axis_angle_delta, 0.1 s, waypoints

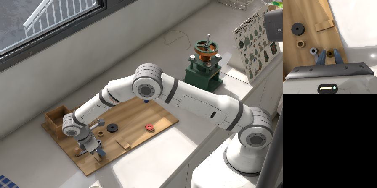R 566 270 36, -15 -45 -88, -94 34 -1, 27. Base. Camera -281 953 1233, 52 -57 -64, -73 -69 2

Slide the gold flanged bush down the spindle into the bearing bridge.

position: 0.0 0.0 0.1; rotation: 0.74 -0.67 0.08 0.1; gripper: 0.2
base: 0.0 0.0 0.0
